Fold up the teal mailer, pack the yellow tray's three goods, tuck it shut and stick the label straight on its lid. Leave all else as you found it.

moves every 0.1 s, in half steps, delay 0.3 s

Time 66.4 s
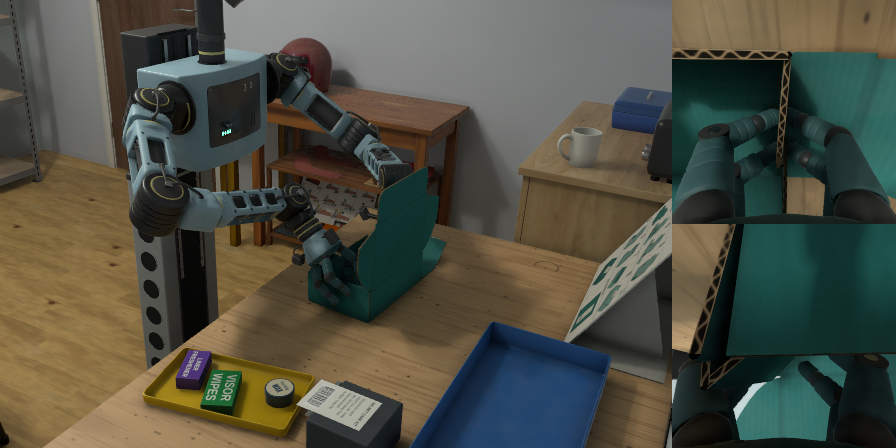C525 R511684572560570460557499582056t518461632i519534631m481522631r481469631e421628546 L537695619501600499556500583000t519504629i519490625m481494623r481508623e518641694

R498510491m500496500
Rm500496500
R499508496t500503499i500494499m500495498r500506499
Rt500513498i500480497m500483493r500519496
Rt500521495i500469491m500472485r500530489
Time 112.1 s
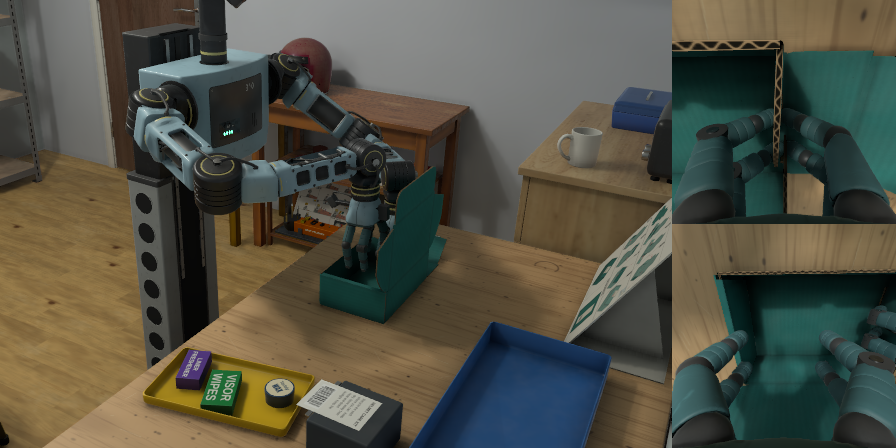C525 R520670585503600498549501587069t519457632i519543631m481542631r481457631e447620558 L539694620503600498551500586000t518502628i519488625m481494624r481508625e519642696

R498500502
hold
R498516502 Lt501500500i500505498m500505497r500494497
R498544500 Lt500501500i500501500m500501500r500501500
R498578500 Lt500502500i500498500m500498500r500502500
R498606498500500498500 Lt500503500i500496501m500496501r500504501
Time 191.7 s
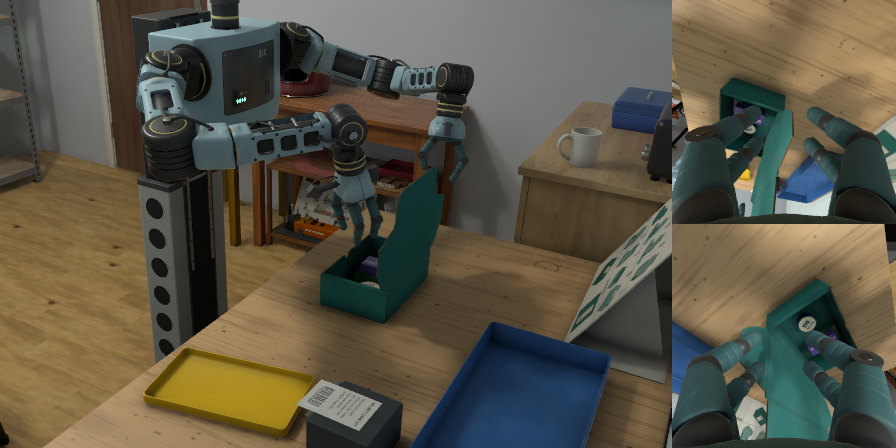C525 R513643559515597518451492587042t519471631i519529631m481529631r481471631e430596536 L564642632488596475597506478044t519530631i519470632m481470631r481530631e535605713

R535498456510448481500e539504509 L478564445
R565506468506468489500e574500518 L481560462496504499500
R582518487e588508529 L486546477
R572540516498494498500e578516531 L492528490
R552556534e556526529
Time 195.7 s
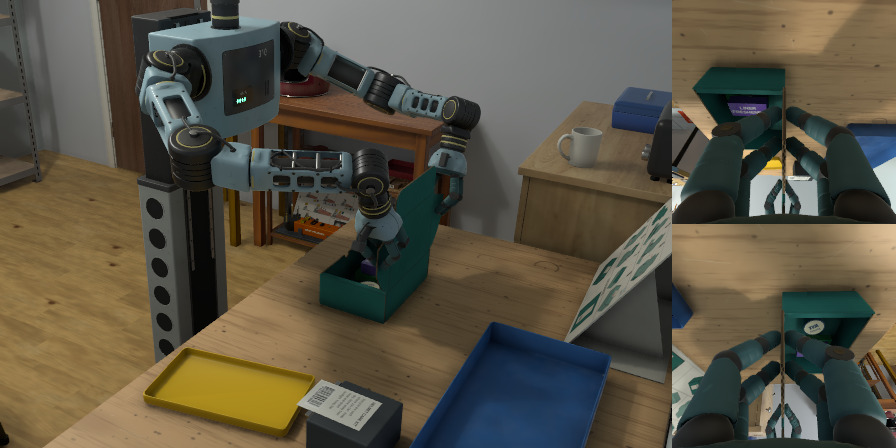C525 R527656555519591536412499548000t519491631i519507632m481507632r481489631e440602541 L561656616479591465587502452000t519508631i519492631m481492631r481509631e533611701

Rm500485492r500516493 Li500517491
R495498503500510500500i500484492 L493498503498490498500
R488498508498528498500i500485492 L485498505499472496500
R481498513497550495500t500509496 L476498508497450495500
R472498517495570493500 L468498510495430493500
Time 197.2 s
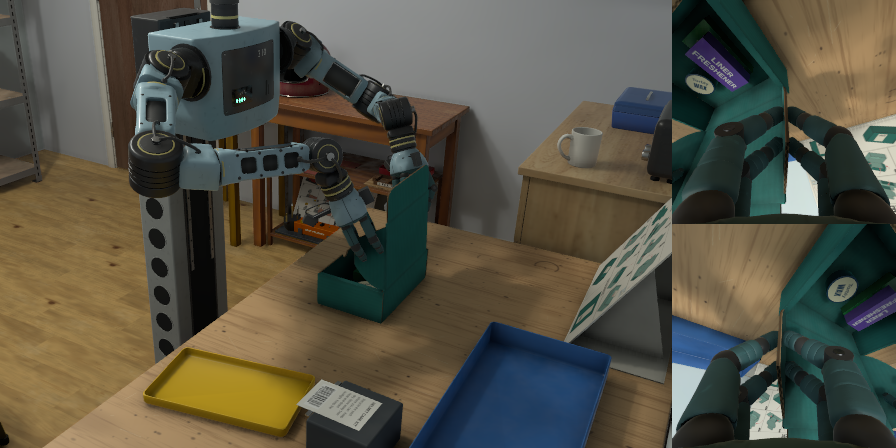C525 R520656563547588495501505600000t519491630i519505630m481506631r481492631e423604536 L550656617529588463584495554000t518507631i519494631m481494631r481507631e527620713

R480522531493558464500 L462522499472444474500
R464536530483534448500 L455534514467466457500
R454548528473514438500 L451548523464486442500
R450558525466500434500 L452558525466500434500e458530561
R457562520465494440500 L459562525470508435500e461524554
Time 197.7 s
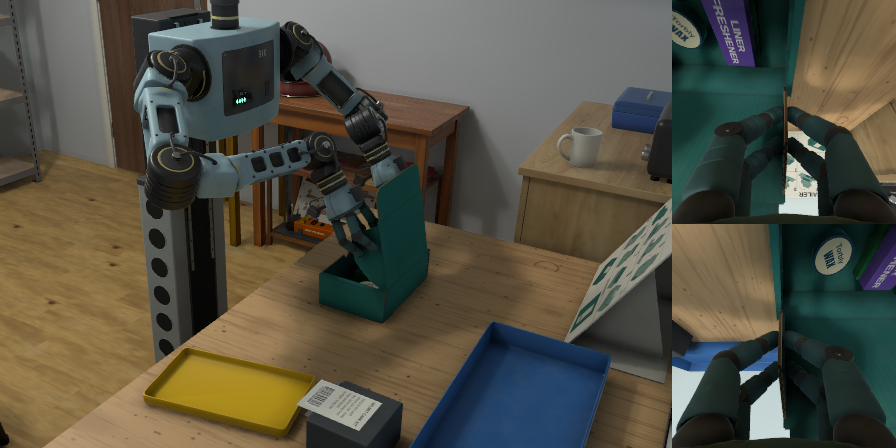C525 R518658569552580469552499585000t519491630i519505630m481506631r481493630e429611540 L544658615554580473544501590000t518507631i519494631m481494631r481507631e522629704

R464560516465490447500 L467560522477510441500e466518538
R473548511473492462500 L475548516484510454500
R482532507484494479500
hold
L495506503
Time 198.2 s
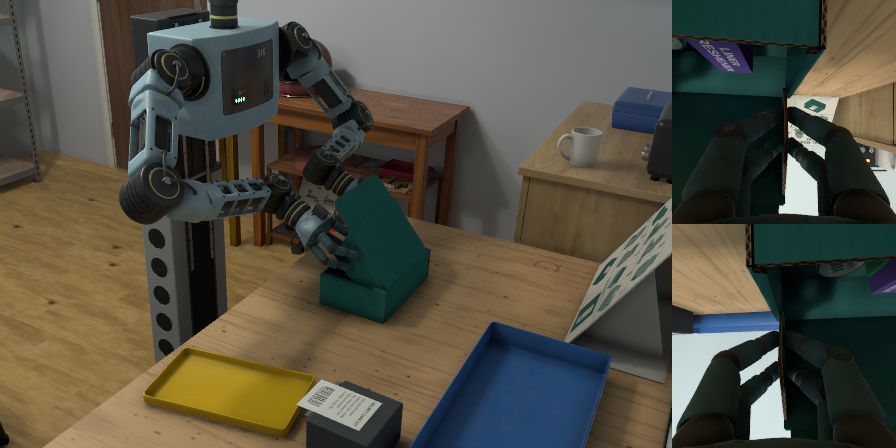C525 R511668573579541455551497586000t518491630i519505631m481507631r481493630e418621545 L536668619581542458545503589000t518507631i519494631m481493631r481507630e514635715

hold
hold
L500502502t500491496i500512494m500512494r500489494
Lt500497498i500504498m500504498r500496498
L499502506502502500500t500501500i500499500m500499500r500501500
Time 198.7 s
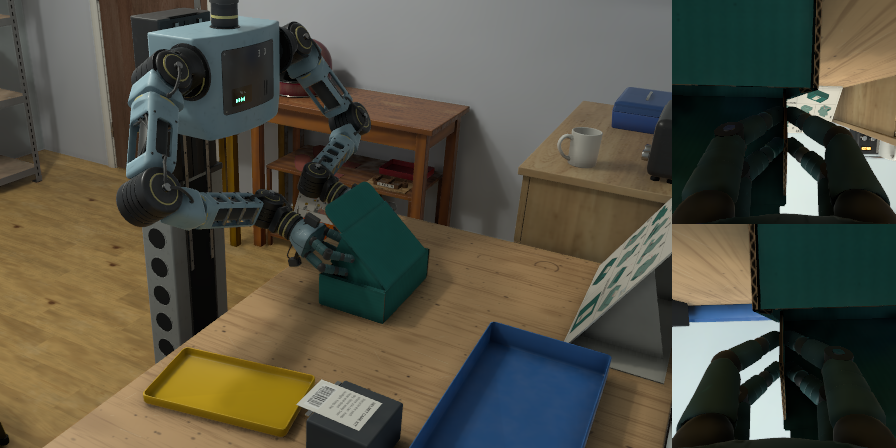C525 R509670574583533454549498587000t518491630i519505631m481506631r481493630e416624546 L535670620583534455547501588000t518507631i519494631m481494631r481508631e512636716

L496498509502504500500t500503500i500497500m500497500r500503500
L480492519t500505500i500495500m500495500r500505500
L460484529t500516499i500484500m500483500r500518500
L433472542500502500500t500522499i500476500m500475500r500524501
L417466551m500480499r500519500
L429466552m500488500r500510500
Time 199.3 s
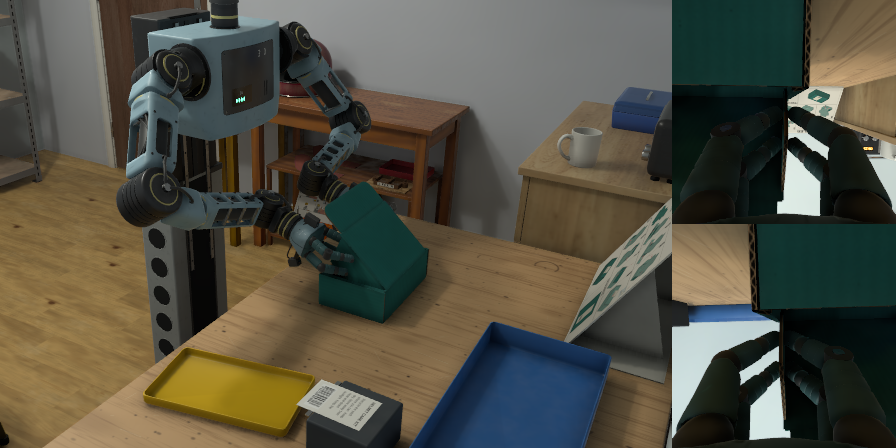C525 R509670574583533454549498587000t518491630i519505631m481506631r481493630e416624546 L533670622582534454549501587007t518513632i519490631m481489631r481512631e512635718

L459474553
L509486571m500498500e512462563
L551494593502500498500e524432588
L569492597511504494500e529414593
L566484582525510488500
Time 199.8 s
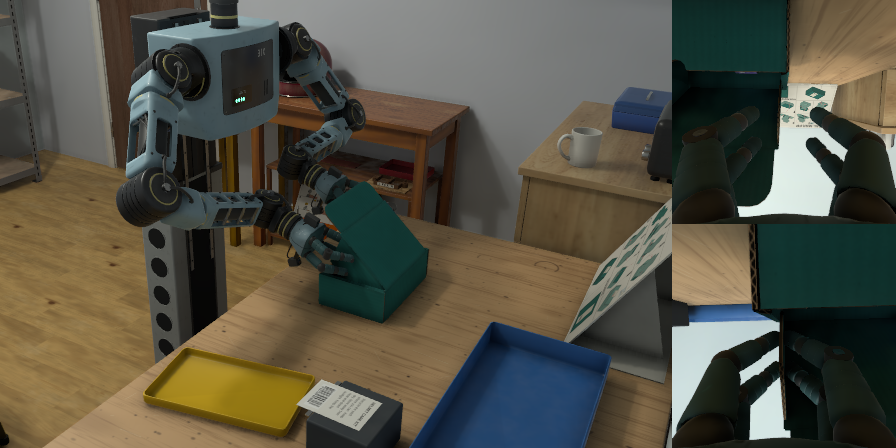C525 R509670574583533454549498587000t518491630i519505631m481506631r481493630e416624546 L521664632581535453550501587049t518533631i519467631m481467631r481532631e509635725

L544472547545520480500
L523464517562526473500
L509458496571532469500
L502456488576534466500
L499456485576536466500
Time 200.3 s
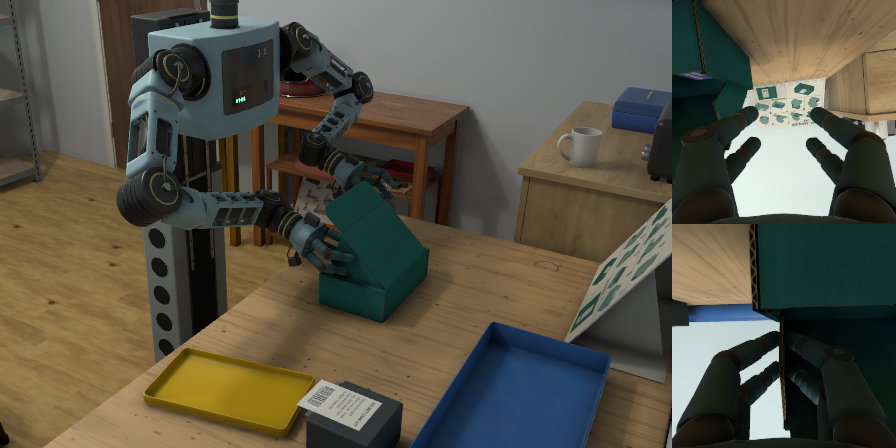C525 R509670574583533454549498587000t518491630i519505631m481506631r481493630e416624546 L533661648580536453555483582050t518533631i519467631m481467631r481532631e514620741

L495458483574538463500
L490464478569542458500
L485472473564548455500e524484482
L479478470560552452500
L476482465558552454500
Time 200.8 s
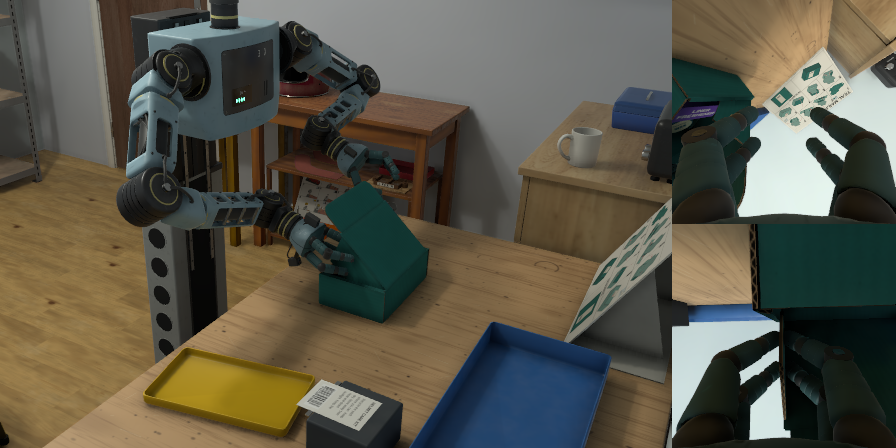C525 R509670574583533454549498587000t518491630i519505631m481506631r481493630e416624546 L533652645578541453561433543050t518533631i519467631m481467631r481532631e518616740

L470484456551546459500
L462484442541538467500
L452488422525526478500
L445494406512514488500
L440498397
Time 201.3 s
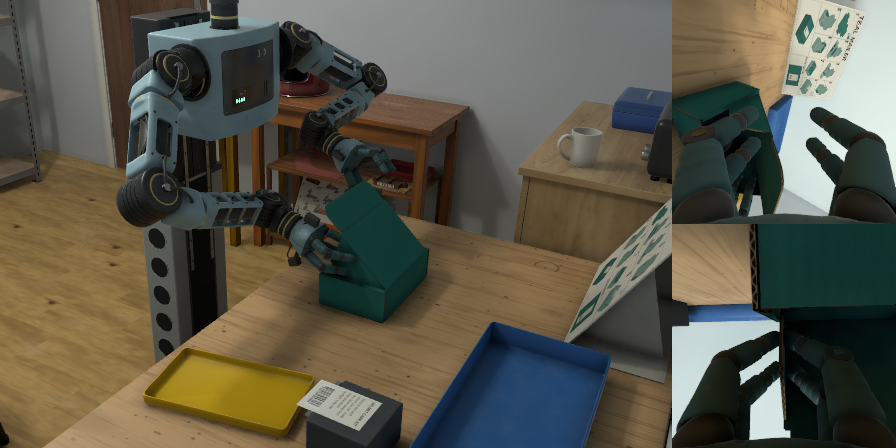C525 R509670574583533454549498587000t518491630i519505631m481506631r481493630e416624546 L528648638573538443540409492050t518533631i519467631m481467631r481532631e523613736

L442498399
L447498413e489542388
L458498431
L473498458
hold
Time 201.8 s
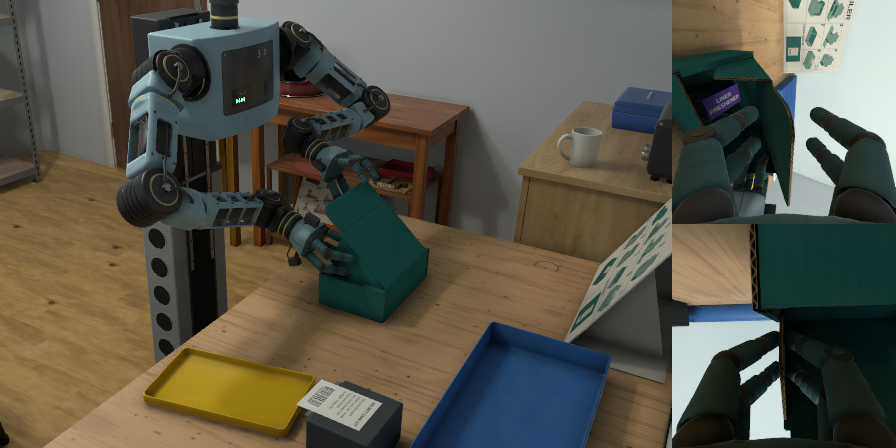C525 R509670574583533454549498587000t518491630i519505631m481506631r481493630e416624546 L517647618571537440532407481050t518533631i519467631m481467631r481532631e524624715

L495500495
hold
hold
hold
Rt500505498i500493497m500492497r500507497 L499500504t500495500i500505500m500505500r500495500
R496504499t500499500i500499500m500499500r500499500 L497502504498500500500
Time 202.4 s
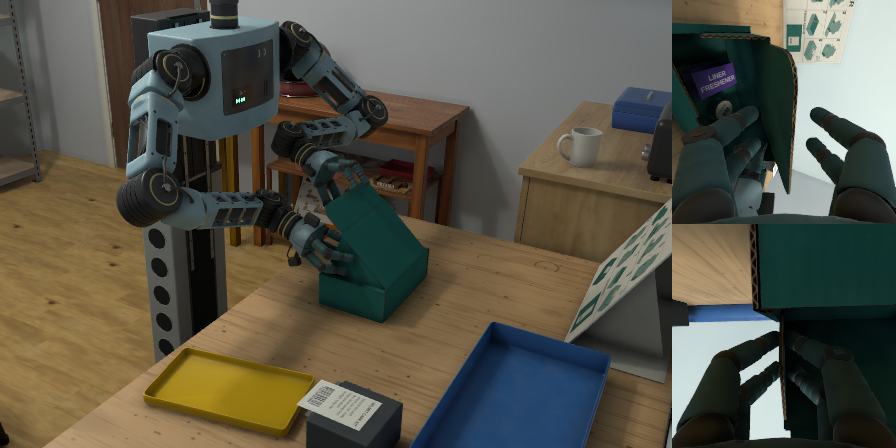C525 R509670574583533454549498587000t518491630i519505631m481506631r481493630e416624546 L513647611571537440532407481050t518533631i519467631m481467631r481532631e522628703

R495504505500502502500t500498500i500502500m500502500r500498500 L497504506498500498500t500495500i500505500m500505500r500495500
R490502512500504502500t500496500i500504500m500504500r500496500 L497504506t500495500i500506500m500505500r500495500
R471494523t500490500i500514500m500512500r500490500 L497502504498500498500t500495500i500506500m500505500r500495500
R451484533t500477500i500525500m500524500r500476500 Lt500496500i500506500m500505500r500495500
R426472545t500472501i500533500m500533500r500468500e476502499 Lt500496500i500506500m500505500r500500499
R411466548t500473500i500530500m500530500r500470500e470500498 Lt500496500i500506500m500505500r500501500
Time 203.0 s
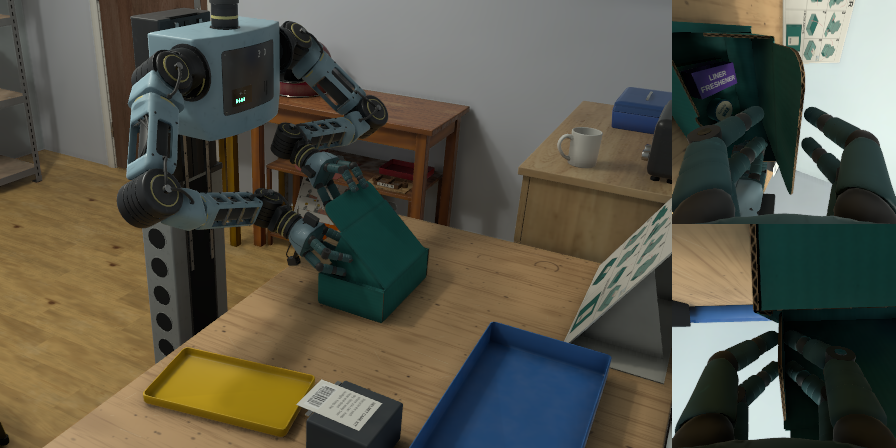C525 R508670575582534454550498587005t518487631i519508631m481510631r481489631e416625547 L512647611571536439532407482037t518527631i519473631m481473631r481527631e522628704

R419468529 Lt500496500i500506500m500505500
R433478499 Lt500501500i500506500m500505500
R445488445 Li500506500m500505500
R452496397500502502500 Li500506500m500505500
R475494375507500516500 Li500506500m500505500
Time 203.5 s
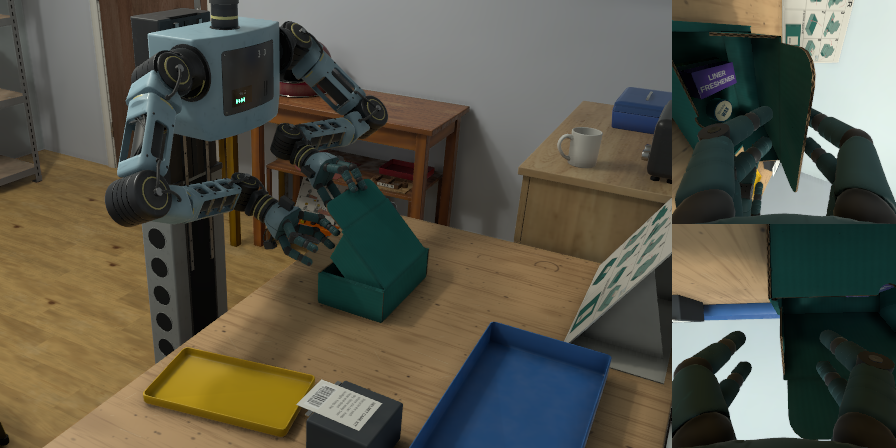C525 R494664583582534453550498586076t518453631i519545632m481545632r481454631e411625547 L512647612571535439531407482024t518522631i519482631m481480631r481527631e522629704

R504492374516500534500 Li500506500m500505500
R543486392526500554500 Li500506500m500505500
R574482410534498568500 Li500506500m500505500
R595478429537490570500 Lm500505500
R607478443538478568500e583464479 Lm500505500
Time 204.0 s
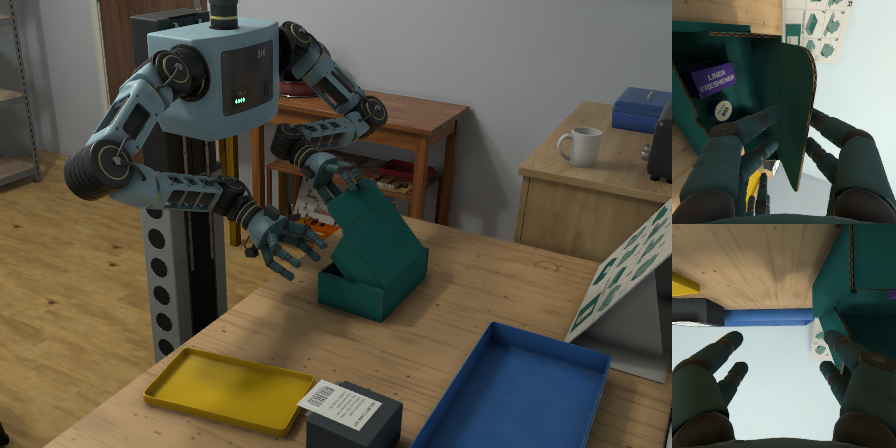C525 R488664562577546455550499586079t518452631i519547632m481548631r481452631e397608539 L512647611571535439531407482018t518524631i519490631m481487631r481527631e522628704

R618484459532454555500e596476486 Lm500505500
R626488471527434542500e607490496 Lt500497499i500505498m500504498r500494499
R633494477523420531500e621498507 Lt500491498i500512494m500510495r500486497
R633498485522416523500 Lt500487496i500518490m500515491r500480494
R626510512519428516500 Lt500489497i500516491m500514492r500482494
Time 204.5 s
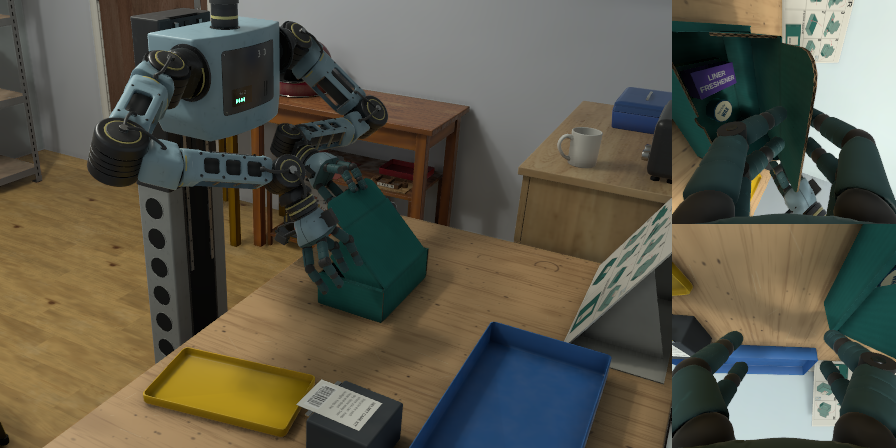C525 R508662547551584480536500593080t518452631i519547631m481548631r481452631e408598534 L512647611571535439531407482012t518524631i519495631m481494631r481527631e522628704

R615522547514446511500 Lt500491497i500515491m500511494r500484494
R602540587 L499500504i500516491m500506497
R590554613501486504500
R573558620
R556556611
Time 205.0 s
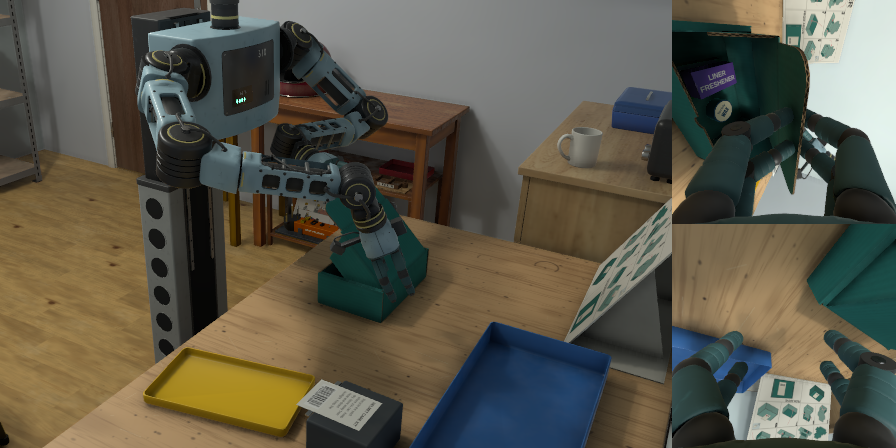C525 R535664548539591515488489599080t518452631i519547631m481548631r481452631e435600538 L512647611571536439532407482000t518517629i519502628m481505625r481519630e522628704

R535548592
R520544575e537516540
R511532559
R506524544
R503514529
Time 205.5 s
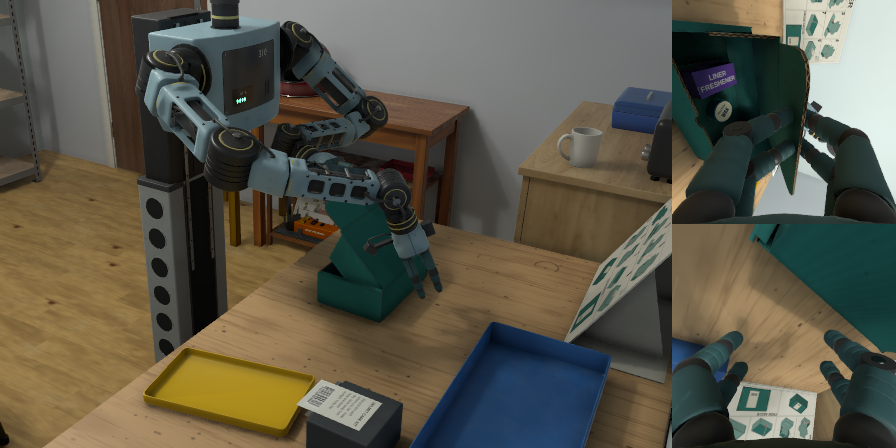C525 R549674569537591517485488598080t518452631i519547631m481548631r481452631e454606551 L512648612571536439532407482000t518517629i519503629m481504626r481518630e522628704

hold
hold
hold
Ri500502499
hold
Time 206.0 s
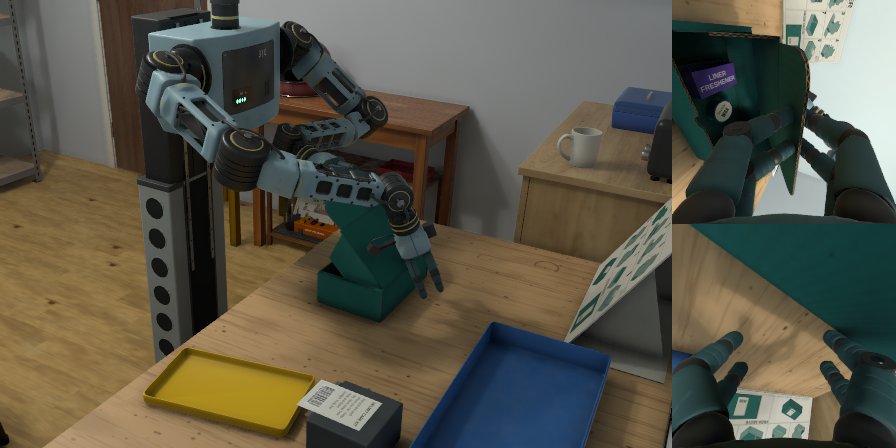C525 R551678576537591516485488598079t518452631i519547632m481548631r481452631e457607555 L512648612571536439532407482000t518517629i519503629m481504626r481518630e522629704

R496500501i500503499 Lt500485494i500523483m500513492r500476489
R494498501500502500500 L500496502t500483493i500526480m500516489r500472487
R492498500i500504500 L502496502500502500500t500482492i500526479m500516489r500472486
L502494502
L502496502500504498500i500526479
hold
Ri500504500
hold
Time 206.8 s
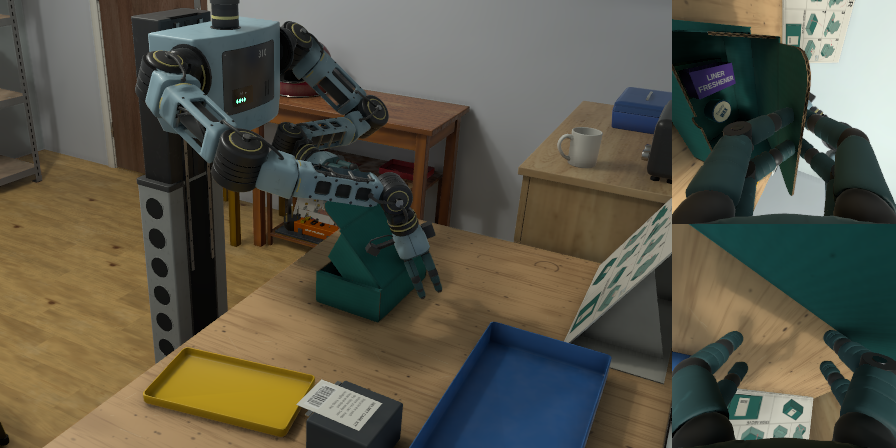C525 R550678576537591516486488598079t518452631i519547631m481548631r481452631e457607554 L512647612570536439532407482000t518516629i519503628m481505625r481518630e522628704

Ri500504499
hold
L498500500500500498500
R493498503500502498500 L495508503496500489500
R491498504500504498500 L493520507490502478500
L492534509480502464500
R491500502 L494546509476504457500
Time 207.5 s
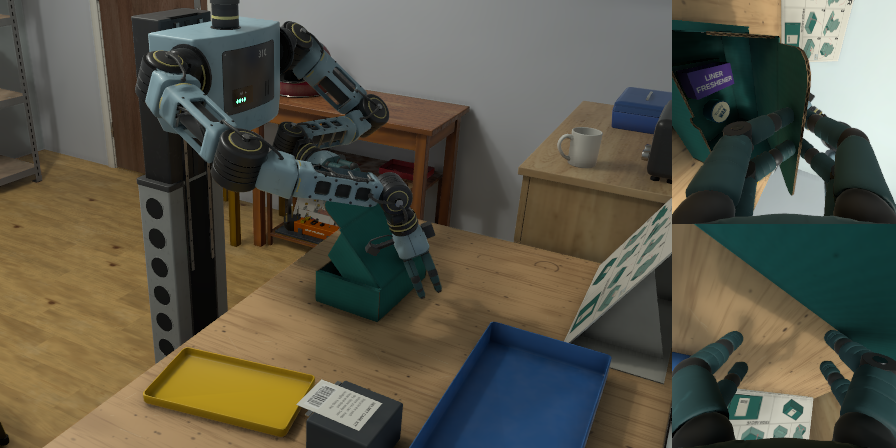C525 R550678576537591516486488598080t518452631i519548631m481548631r481452631e457607554 L513647612570535438531407482000t518516629i519503628m481505625r481518630e523628705

R493500503 L497554506476502455500
Ri500508499 L504558501479502459500m500514491
Ri500511499 L514558492487500473500
Ri500514499 L523556486i500524482m500516488
Ri500518499 L530550483499500496500
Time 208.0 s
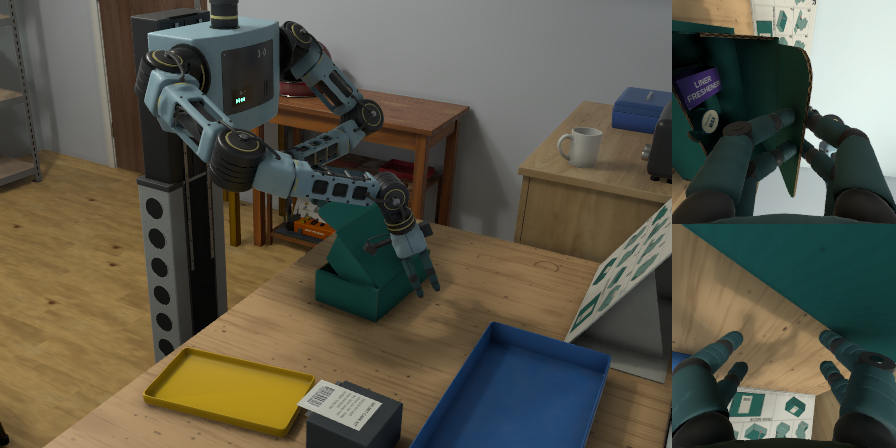C525 R550677576539591515488489599074t518452631i519541631m481548631r481452631e456607553 L511653614575507434506400497000t518517629i519504628m481507624r481518630e520631706

Ri500520498 L530538483
Ri500522497 L520524490i500525480m500523482r500476488
R493504507500498502500i500523497 Lt500482493i500526479m500526479r500478490
Ri500524496 Lt500483493i500527477m500528477
Ri500525496
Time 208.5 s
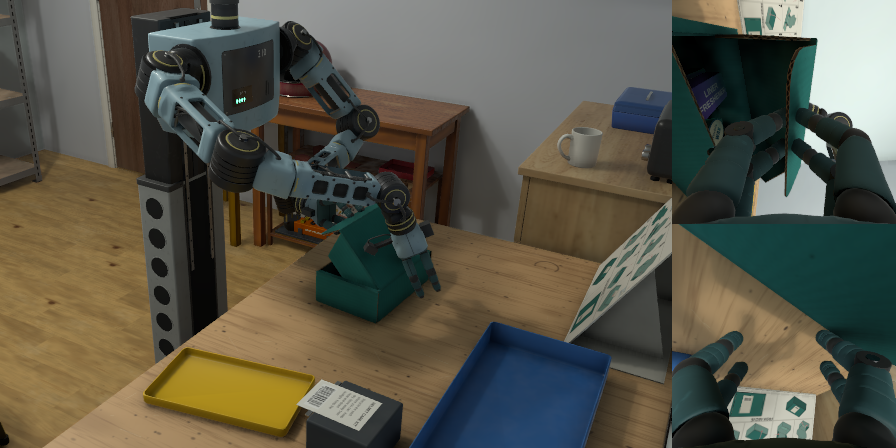C525 R550677576539591515489488599072t518452631i519540632m481548631r481452631e456607553 L514662611574495433496400502000t518517629i519503629m481500628r481514628e517634703

Ri500525495 Lt501483494r500480491
Ri500526495
Ri500527494
Ri500527494 Lt500491497i500515490m500516490r500489496
Ri500527493 L504502499t499500500i500499500m500500499r500499500
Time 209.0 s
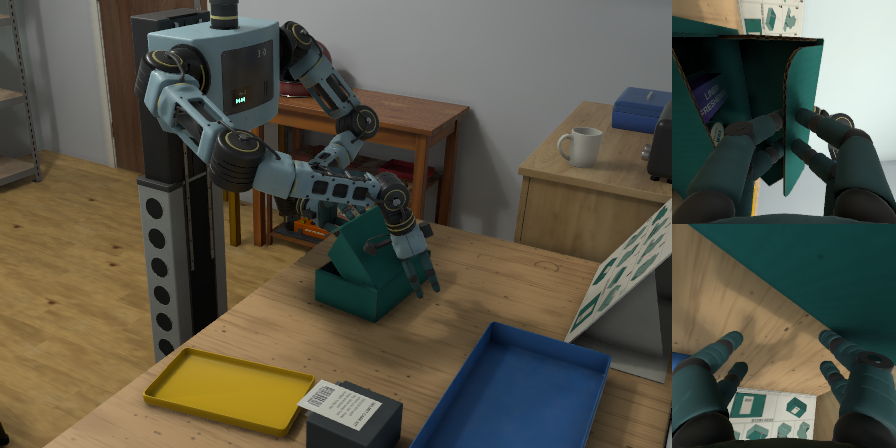C525 R550677575539591515489488599075t518452631i519543632m481548631r481452631e456607553 L514663611574495433495400502000t518518628i519503629m481499629r481515628e516634703

Ri500526493 L504496499501502504500t500502500i500498500m500498500r500502500
Ri500523493 L502486500501506504500t500503501i500496500m500497500r500504500
Ri500519494 L495462503504510509500t500511502i500483500m500485500r500512501e527472517
Ri500513496 L486428511511508518500t500521503i500464500m500469500r500522502e536464527
Ri500506498 L479406514520504532500t501522501i500469500m500472500r500518502e536462527
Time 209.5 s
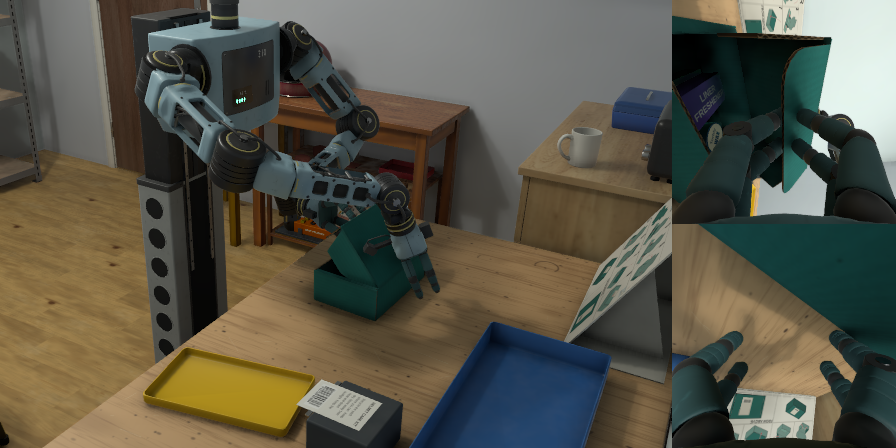C525 R550678576538591515488488599087t518452631i519555630m481548631r481452631e456608553 L515662611574496433496400502003t518520628i519500630m481496630r481516628e516634703

Ri500500501 L475404516533498549500t501519500i500480500m500483500r500515501e528468515
Ri500495502 L478414508544492559500t500501500i500493500m500494500
R498498500i500490503 L486430497551490565500t500491500r500499500
R502496498i500485504 L494442487553488565500t500487500r500494500
R507494495i500486503 L501448484555488565500t500492500r500493500
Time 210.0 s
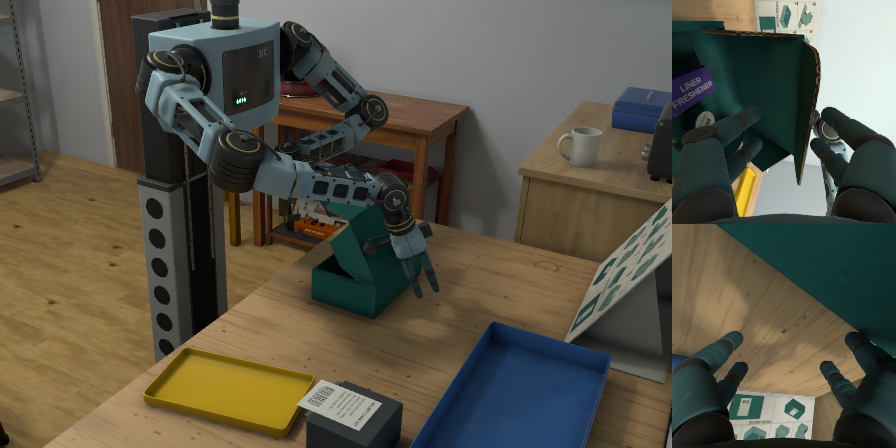C525 R549678576538591516488488599098t518452631i519566627m481548631r481452631e456608553 L512648614571520433517402488062t519546631i519468631m481468630r481539631e522628707

R509494496500502500500 L506452481555488565500
R510496500500504500500 L512456480556490568500e504472403
R507496503500506500500 L525464474554492569500e527434413
R507498505498508500500 L545474468554494571500e540408430
R503498507i500499500 L562484461551496573500e542394441
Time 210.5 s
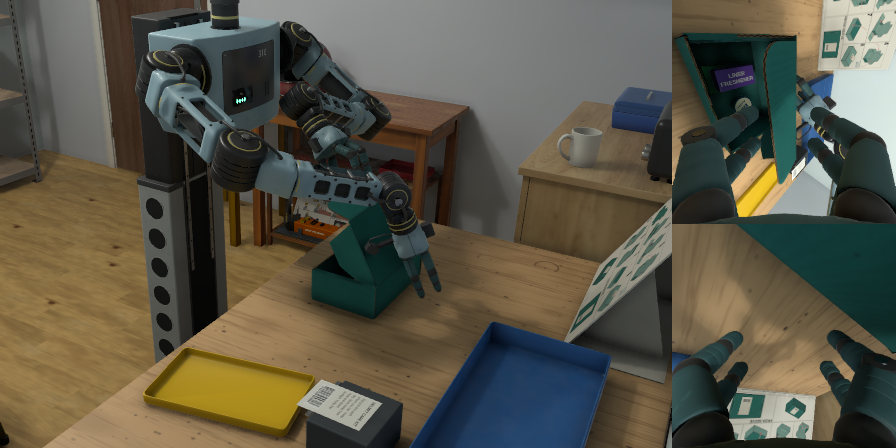C525 R551677576538591516488488599082t518452631i519550631m481548631r481452631e456607554 L512638611555572458559431458050t519533631i519467631m481467631r481534631e523626694

R498500508 L573490457548498576500e532390441
R493500507 L573492457543500573500e517394434
R491502506 L569494460538500566500e500396425
R491502506 L552502471532498555500e485416428
R493500505 L531514488526498544500e479440441
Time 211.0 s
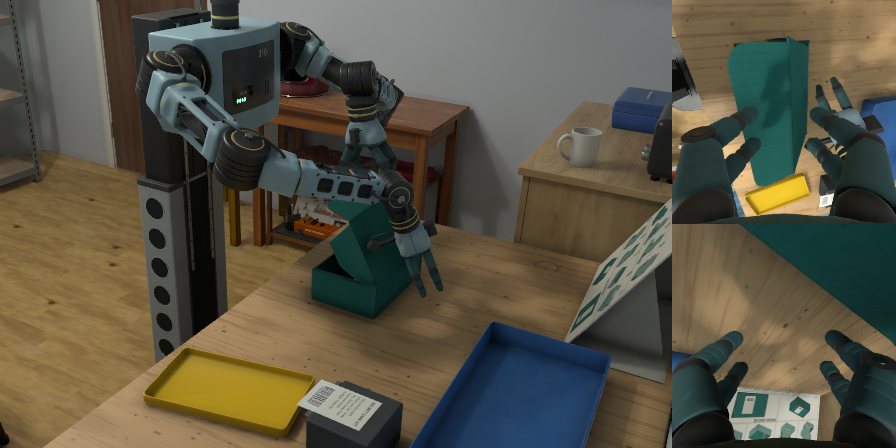C525 R552677577539591513492489599081t518452631i519548631m481548631r481452631e458607555 L523635604510599495582489444050t519533631i519467631m481467631r481533631e529609678

L512528502521498537500e476468446
L502540511523498537500e462484444
L500538512520500532500
L498526510
hold
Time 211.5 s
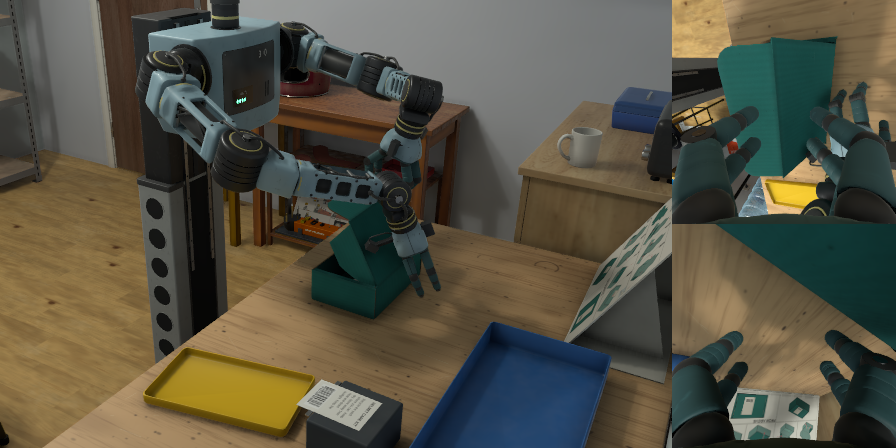C525 R551678577539591513492489599081t518452631i519548631m481548631r481452631e457607554 L530637600473595518578533447050t519533631i519467631m481467631r481533631e527593665

L497502506502500500500
hold
hold
hold
L497500504
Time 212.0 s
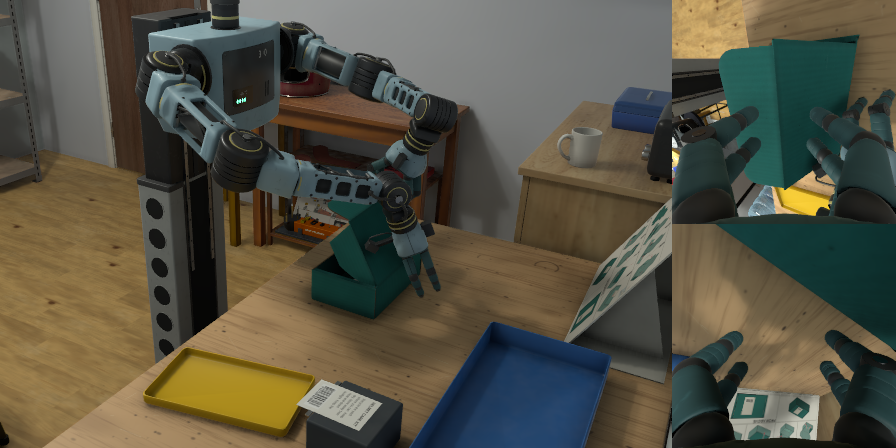C525 R551678577539591514492489599080t518452631i519548631m481548631r481452631e457607554 L530641601462589526573546450050t519533631i519467631m481467631r481533631e522592658

hold
R496498509500496500500 L492502509500498500500
R495498524500490500500 L485508515500496502500
R492498531500488500500 L477514522500492502500e524518535
R488500530500490500500 L470520529502490502500e528514544
R487500524 L465526532497490495500e538510558
L459534533489492482500e543512575
